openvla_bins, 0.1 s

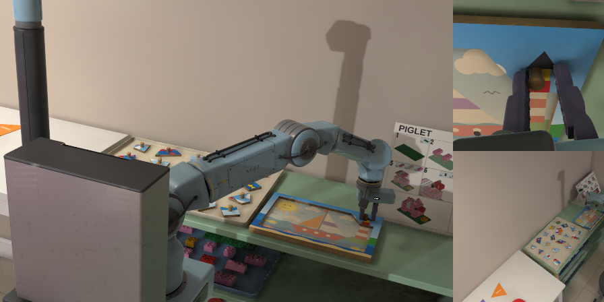R 401 188 1730, -5 92 40, 99 9 -9, 22. Base. Camera 859, 7 -92 -39

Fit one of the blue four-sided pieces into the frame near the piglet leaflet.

128 128 128 128 128 128 100 128 128 128
